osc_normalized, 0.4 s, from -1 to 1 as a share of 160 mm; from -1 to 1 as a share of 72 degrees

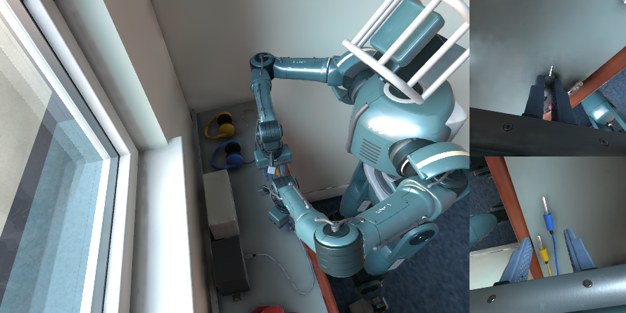R 373 -78 74, 1 0 -100, 100 0 1, 44. L 371 84 15, -1 -1 -100, -87 -49 1, 10. Base. Camera 477 626 986, 1 -67 -74, -97 16 -16

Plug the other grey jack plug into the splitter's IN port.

[0.000, 0.000, 0.000, 0.000, 0.000, 0.000, 0.19, 0.119, 0.008, 0.216, 0.001, 0.000, 0.200, 1.00, 0.000, 0.000, 0.000]
